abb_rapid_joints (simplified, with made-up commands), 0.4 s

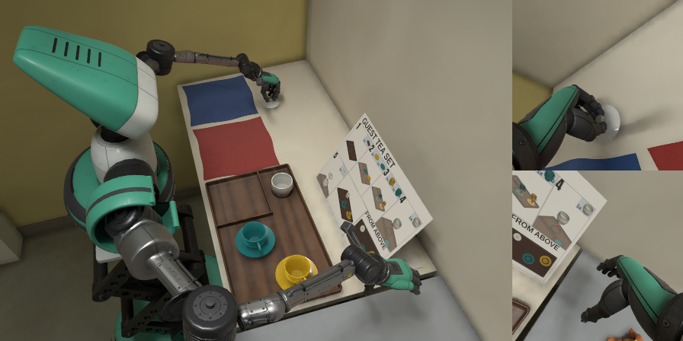R joints 112 71 -118 89 82 -43 24, 579 -412 170, 1 1 -100, 100 0 1, 90, tips 15 -6 124, 21 99 126, 4 99 125, -13 99 122, -28 100 105. L joints 72 69 -90 65 85 -31 10, 559 541 32, 0 0 -100, -98 -18 0, 12, tips 15 -29 125, 21 -57 126, 4 -55 126, -13 -52 122, -28 -55 109. Torso joints 284. Base. Camera 193 -795 1142, 13 65 -75, 96 -26 -5
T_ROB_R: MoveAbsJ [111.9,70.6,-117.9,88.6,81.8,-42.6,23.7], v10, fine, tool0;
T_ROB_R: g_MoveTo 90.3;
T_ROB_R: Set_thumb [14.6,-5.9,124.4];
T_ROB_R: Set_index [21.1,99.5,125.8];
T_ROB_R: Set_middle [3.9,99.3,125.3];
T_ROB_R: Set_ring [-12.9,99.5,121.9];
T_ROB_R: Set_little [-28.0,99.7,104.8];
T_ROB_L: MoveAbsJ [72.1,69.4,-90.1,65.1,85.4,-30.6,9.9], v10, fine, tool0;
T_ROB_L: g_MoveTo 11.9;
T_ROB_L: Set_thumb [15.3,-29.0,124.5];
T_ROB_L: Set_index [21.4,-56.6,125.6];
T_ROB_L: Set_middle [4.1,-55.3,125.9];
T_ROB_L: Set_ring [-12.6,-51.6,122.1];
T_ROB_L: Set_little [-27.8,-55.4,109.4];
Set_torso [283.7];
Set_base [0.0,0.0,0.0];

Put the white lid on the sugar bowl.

T_ROB_R: g_MoveTo 90.4;
T_ROB_R: Set_thumb [14.7,-5.9,124.4];
T_ROB_R: Set_index [21.1,100.1,125.8];
T_ROB_R: Set_middle [3.8,99.5,125.3];
T_ROB_R: Set_ring [-12.8,99.3,121.7];
T_ROB_R: Set_little [-27.9,100.0,105.1];
T_ROB_L: MoveAbsJ [72.5,70.1,-90.2,66.6,84.2,-31.0,11.3], v20, fine, tool0;
T_ROB_L: g_MoveTo 0.0;
T_ROB_L: Set_thumb [15.3,-40.0,122.5];
T_ROB_L: Set_index [20.9,-50.9,123.9];
T_ROB_L: Set_middle [4.0,-53.0,124.5];
T_ROB_L: Set_ring [-12.6,-49.4,122.1];
T_ROB_L: Set_little [-27.7,-52.8,109.3];
Set_base [0.0,-0.2,0.0];
